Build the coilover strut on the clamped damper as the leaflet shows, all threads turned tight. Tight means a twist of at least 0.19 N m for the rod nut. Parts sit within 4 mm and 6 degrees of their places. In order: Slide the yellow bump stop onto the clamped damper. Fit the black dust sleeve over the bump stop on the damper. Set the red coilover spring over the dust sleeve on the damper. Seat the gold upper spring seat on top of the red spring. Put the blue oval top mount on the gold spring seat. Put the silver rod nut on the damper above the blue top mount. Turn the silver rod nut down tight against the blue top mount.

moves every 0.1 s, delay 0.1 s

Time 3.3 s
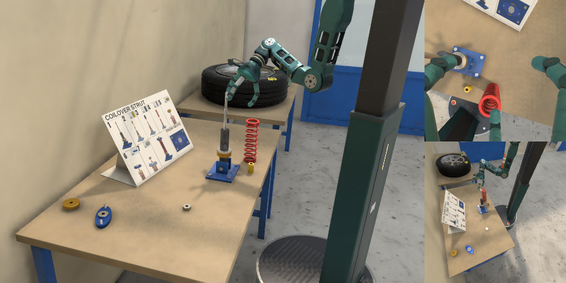C524 R533607619455589494542528586111t500433653i554531653m446531653e606581589

R513493459483492505500t500508500i490495500m509495500
R503510463484490501500t500508500i490494500m510494500
R494529469486487497500t500508500i490494500m510494500
R488543476489486496500t500508500i490494500m510494500
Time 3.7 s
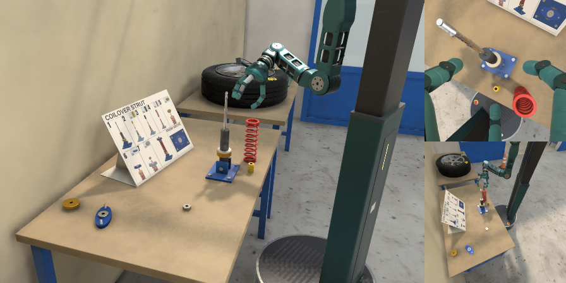C524 R535609602454583469530547583087t500443653i543525653m457525653e608581586

R489551481493485496500t500508500i490494500m510494500
R495554484499485499500t500508500i489494500m511494500
R504551487505486503500t500511500i490494500m510494500
R512545490510488506500t500512500i495497500m505497500
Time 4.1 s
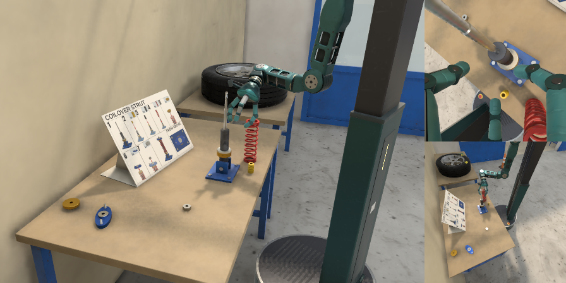C524 R532631595464583457513550586062t500453653i531518653m469518653e603581590

R517537494514489507500t500512500i496498500m504498500
R519530497516491507500t500506499i498499499m502499499
R519526499517492508500t500508498i488493496m512493496
R520525499517492508500t500503500i499500500m501499500
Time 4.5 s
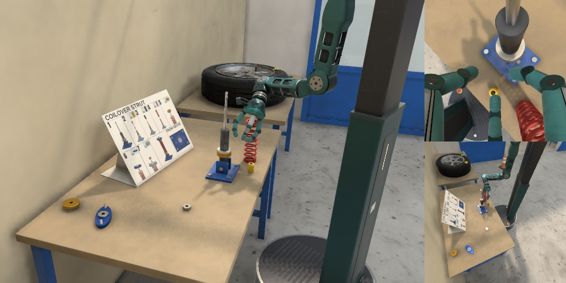C524 R540644594460587470496531595046t500465652i525515652m474515652e609581585

R520527499517493507500t500504499i496498499m504498499
R519529499517493506500t500512497i490494496m511494496
R516529499515494505500t500502501i503502501m497502501
R512527500511496503500
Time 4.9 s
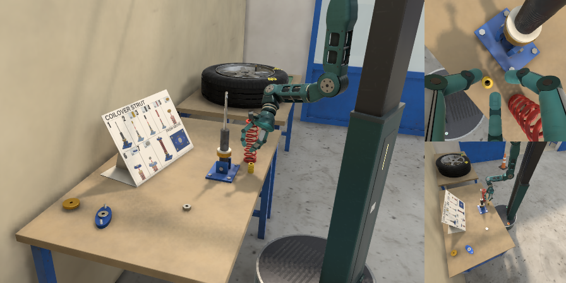C524 R547656593455588487484507599028t500474650i518510650m483510650e616581578

R506518500506498501500t500495502
R502508501
hold
R500500500500500500500
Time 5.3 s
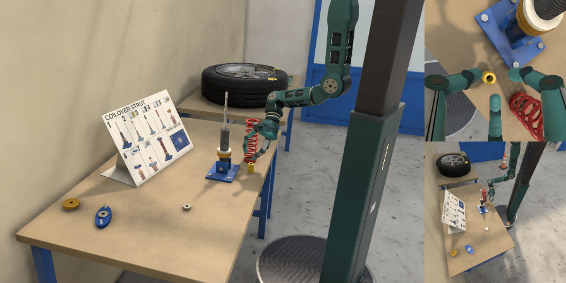C524 R549661593454588491482501598044t500470652i526515653m474515653e617581578

hold
Rt500501500i499500500m501500500
R499505500t500502499i497498499m503498499
R498513499t500504499i495497498m505497498
R497520498500499500500t500501499i498499499m502499499
R499525499t500502499i497498499m503498499
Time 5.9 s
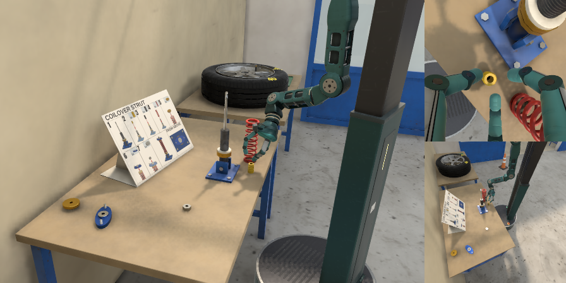C524 R548664593454588490482501598038t500472652i523513651m477513651e615581579

R500524500t500499501i502501501m498501501
R500519500t500502500i498499500m502499500
R500512500t500501500
Rt500501501i500500501m500500501
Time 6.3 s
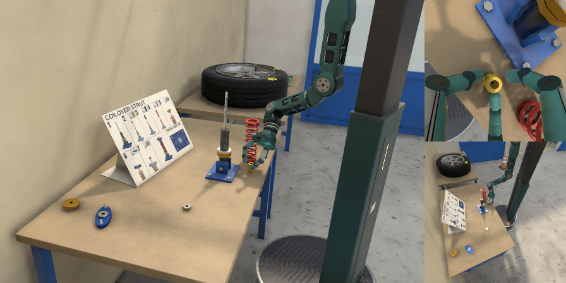C524 R548673593454588490482501598036t500473652i522513652m478513652e611581583

Rt500501500i499500500m501500500
Rt500502499i498499499m502499499
R500500500t500504500i497498500m503498500
hold
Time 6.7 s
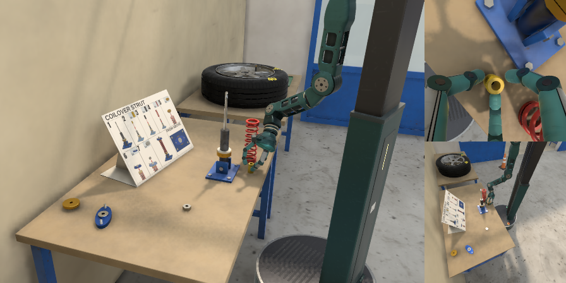C524 R548674593454588490482501598033t500475651i521512651m479512651e610581583

Ri498499501m502499501
Rt500504501i497498501m503498501
Rt500504500i497498500m503498500
Rt500505500i496498500m504498500
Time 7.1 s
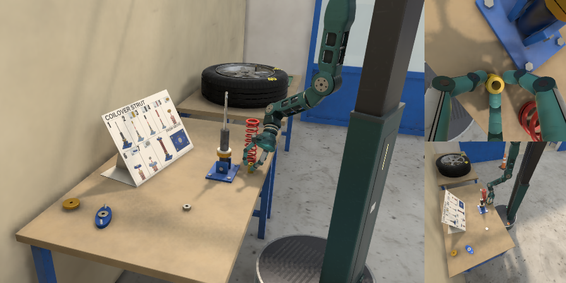C524 R548674593454588490482501598026t500479653i518510653m482510653e610581583

Rt500502499i498499499m502499499
Rt500504498i495497498m505497498
hold
Ri496498498
hold
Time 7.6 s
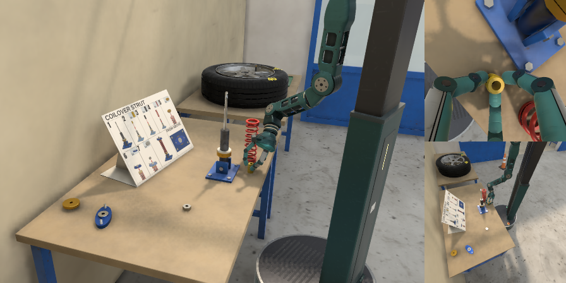C524 R548674593454588490482501598024t500479653i517510652m482510653e610581583

hold
R500487500
R499472500
R496457500499501500500
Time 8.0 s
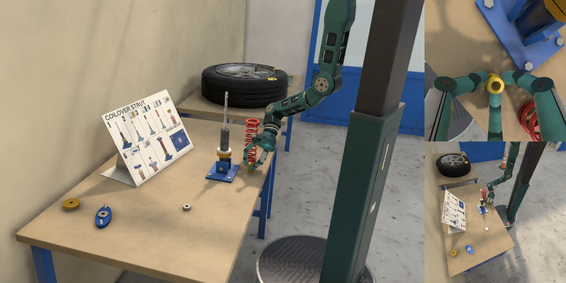C524 R548671593454588490482501598024t500479653i517510652m482510653e613581581

R491449501498503499500
R486444502497504497500
R483444502496504496500
R482444502496505497500
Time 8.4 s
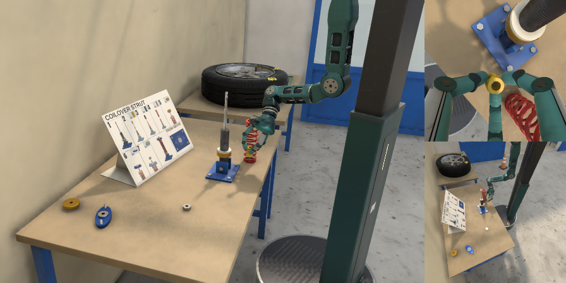C524 R543647594457590489487505599024t500479653i517510652m482510653e617581578

R483443500497507497500
R487442498497508497500
R492442496498509497500
R497442493499511498500
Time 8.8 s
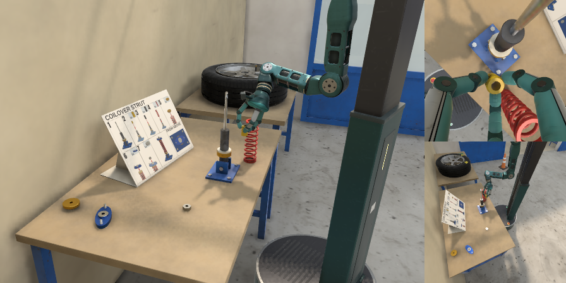C524 R538626594460591490496509600024t500479653i517510652m482510653e615581580

R499442492500513499500
R496442491501514499500
R491443492502515499500
R483446494503515499500
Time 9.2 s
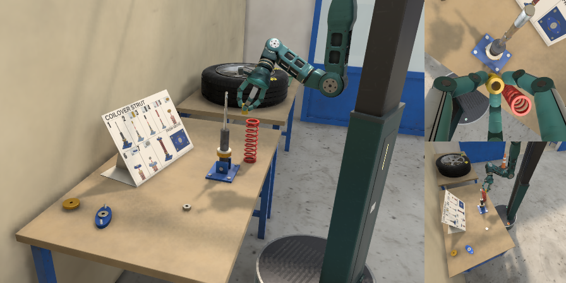C524 R537603591461592499515508599024t500479653i517510652m482510653e613581582

R477452496504515499500
R477463497503512499500
R481475498502508499500
R490488500501504500500
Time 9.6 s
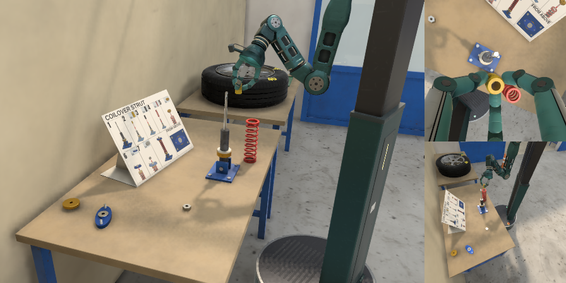C524 R529585590463592511534502594024t500479653i517510652m482510653e597580587

R497496500
hold
Ri497498499m504496498
R498500500
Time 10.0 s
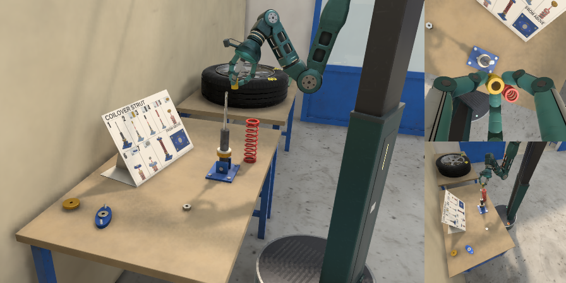C524 R527583590464592512536502593024t500479653i517510652m482510653e596580588

R490502500501500501500
R483504500501500502500i497498499m504496498
R482505499501500502500m504496498
R486505499501500502500m504496498
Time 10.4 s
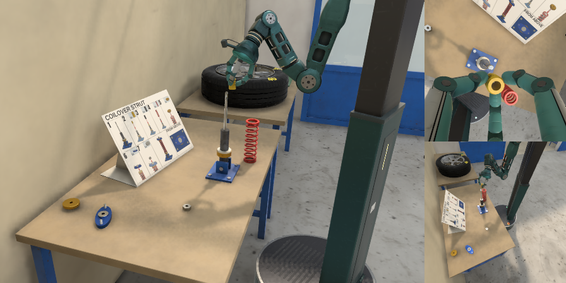C524 R522584590462592513536501593024t500479653i517510652m483510653e594580588

R492506500i497498499m504496498
R497507500m504496498
R500507500m504496498
R501506500m504496498
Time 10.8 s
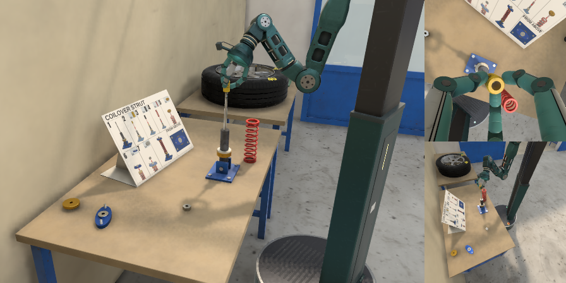C524 R519587590461591514536501593024t500479653i517510652m483510653e595580587

R500504500m504496498
Rm504496498
Rm504496498
Rm504496498
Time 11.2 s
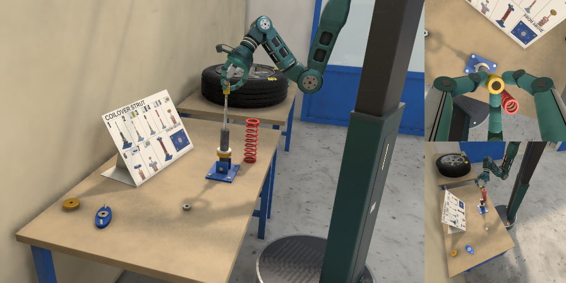C524 R519588590461591514536501593024t500479653i517510652m483510653e596580587

R500502500m504496498
R500512500m504496498
R500524500m504496498
R501530500m504496498
R501530500m504496498
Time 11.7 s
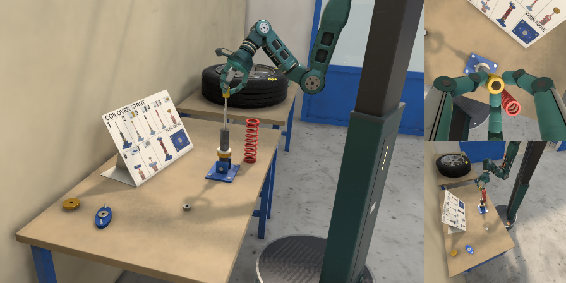C524 R519595590461591514536501593024t500479653i517510652m483510653e601581586

R500523500m504496498
R500516500500500501500m504496498
R500514500500500503500m504496498
R501516500501500505500m504496498
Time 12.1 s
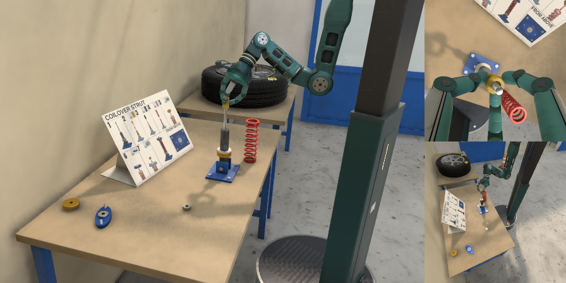C524 R519604590461591514536501593024t500479653i517510652m483510653e607581584

R501521500503500508500m504496498
R502526500504500511500i497498499m504496498
R502527500503500510500m504496498
R501526500502500507500m504496498
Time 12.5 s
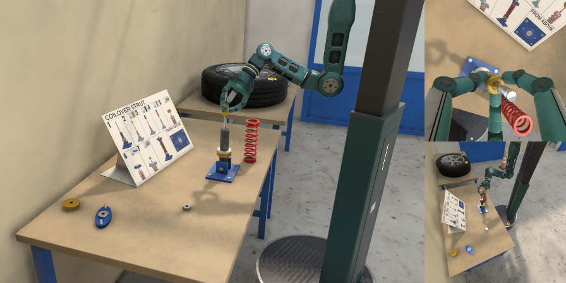C524 R520613590450585518536501593024t500479653i517510653m483510652e618581582

R500526500m504496498
R500526501m504496498
R499521501m504496498
R499513501i497497498m503496498
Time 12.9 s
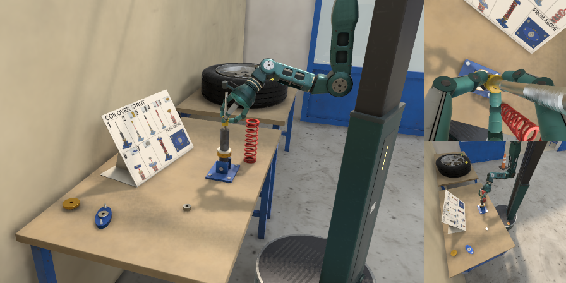C524 R520623590447583519536502593024t500479653i517510653m483510652e621581581

R499506500m503496498
Ri497497498m503496498
Ri497497498m503496498
Ri497497499m503496499
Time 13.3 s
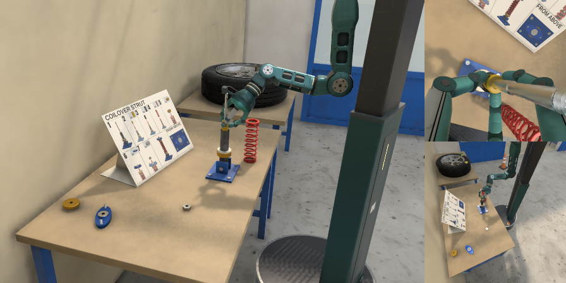C524 R520625590447583519536502593025t500479653i517510653m483510652e621581581

Rt500503499i498498499m503497499
Rt500501500i499499500m501499500
Rt500499500i501500500m499500500
Rt500499500i501501500m499501500
Rt500498500i502501500m498501500
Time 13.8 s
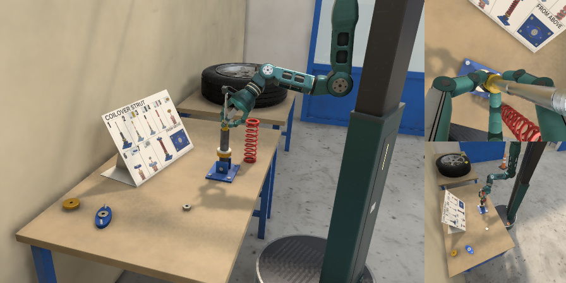C524 R520626590447583519536502593027t500477653i518511653m482510652e621581581

Rt500498500i502501500m497501500
Rt500494500i506503500m494503500
Rt500493499i507504499m493504500
hold
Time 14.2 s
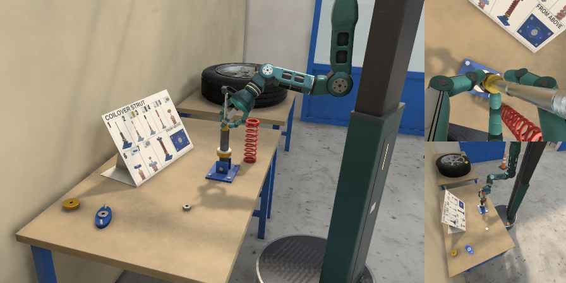C524 R520626590447583519536502593037t500472653i523513653m477513652e621581581

Rt500498500
hold
hold
R500486500t500495500i504502500m496502500
R500473500
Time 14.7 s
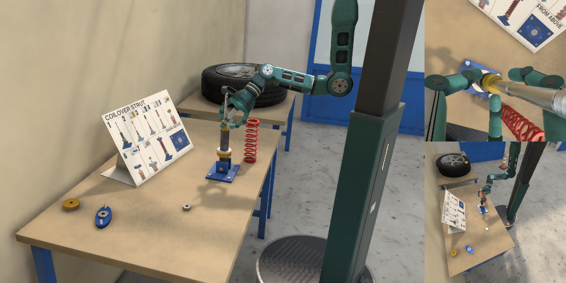C524 R520625590447583519536502593044t500470653i526515652m474515652e621581581

R499468501
R498472504500501500500
R491472512500502500500
R482471521499504499500
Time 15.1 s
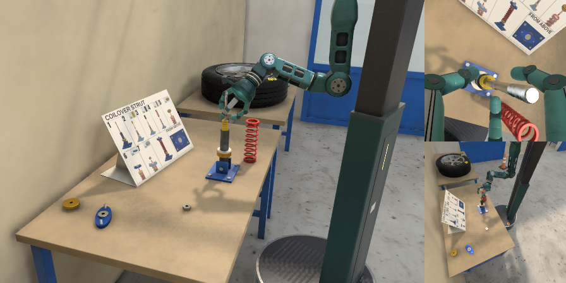C524 R519613591447583519536502593053t500465653i530517652m470517652e617581582

R474469529498506499500
R471468535498507498500
R469468538499508498500
R469468540499509499500
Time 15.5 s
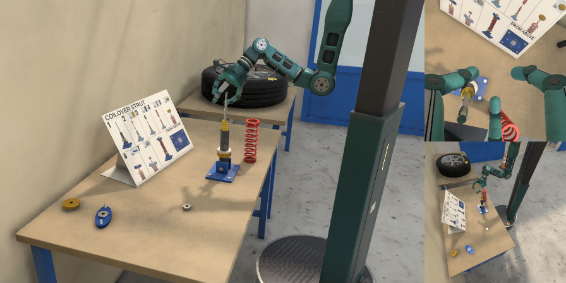C524 R509600604450584521544503590053t500465653i530517652m470517652e599580588

R471471542499510499500
R473475544498511499500
R476481549498512500500
R480487552497514501500
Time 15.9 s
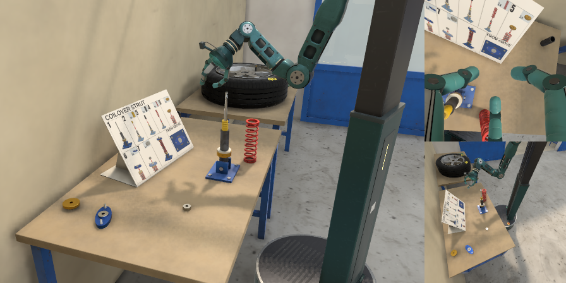C524 R498589623455585526557505582053t500465653i530517652m470517652e582575598

R486496555497515502500
R491503556496516503500
R495509557497517504500
R496512556497518504500
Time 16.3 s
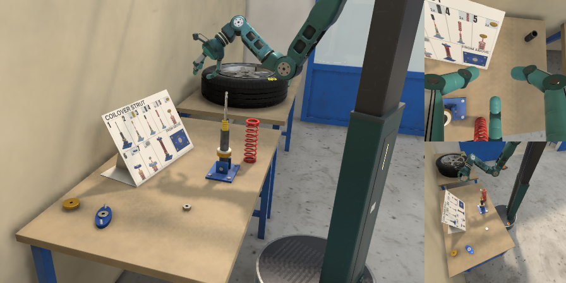C524 R493588646458586531573511568053t500465653i530517652m470517652e578571607

R496514557497518505500
R494514557497518505500
R493514556498518505500
R492513555499517506500
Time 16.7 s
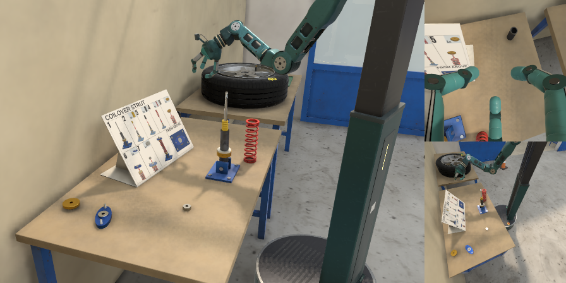C524 R492593670462585537587519547053t500465653i530517652m470517652e576567615

R491513554499517506500
R491512552499516506500
R492509542500513505500
R495507530500509504500
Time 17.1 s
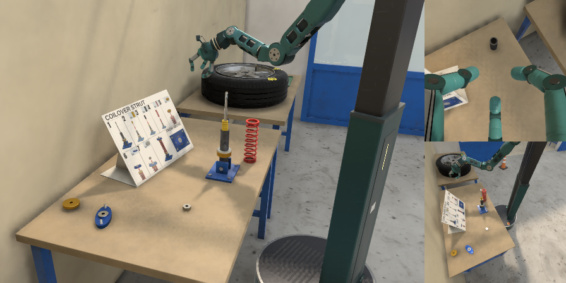C524 R490598692465583543593526525053t500465653i530517652m470517652e571560625

R497504515501505502500
R499502504501502501500
hold
hold
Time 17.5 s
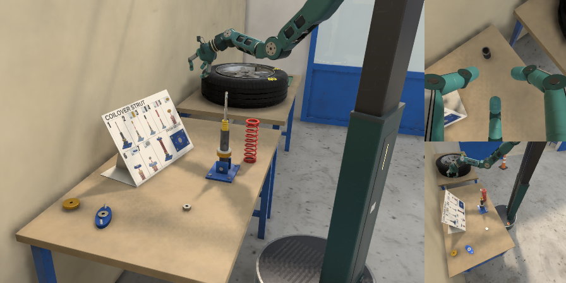C524 R489600698466582546594529519053t500465653i530517652m470517652e570558626

hold
hold
B504500500
B515500500
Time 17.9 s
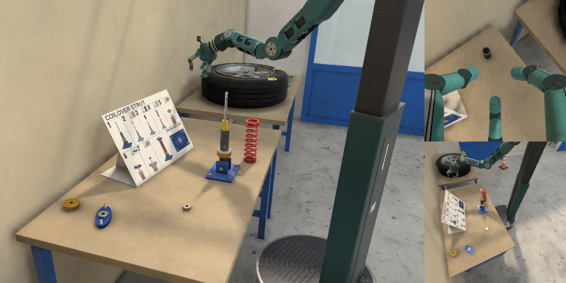C524 R488599698465582546594529519053t500465653i530517652m470517652e570559626

B531500500
B545500500
B554500500
B558500500
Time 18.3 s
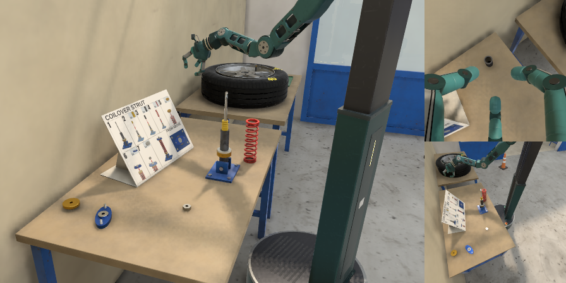C524 R476599708465582546594529519053t500465653i530517652m470517652e558559637

B556500500
B548500500
B534500500
B518500500
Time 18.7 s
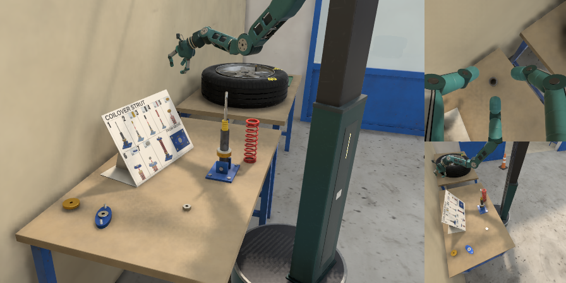C524 R460600722466582546594528519053t500465653i530517652m470517652e542558650

hold
hold
hold
hold
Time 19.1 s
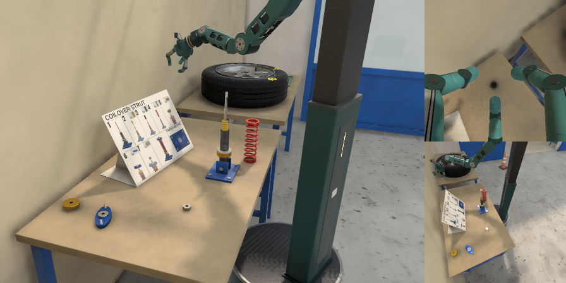C524 R460599722465582546594529519053t500465653i530517652m470517652e541559651

hold
hold
R500502500
R501505499e500506500
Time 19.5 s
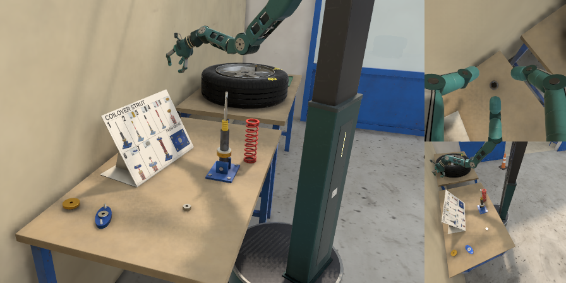C524 R459600722466582546594529519053t500465653i530517652m470517652e541559651

R501511499e500512500
R500517500e500518500
R499522501e500521500
R499527501e500523500
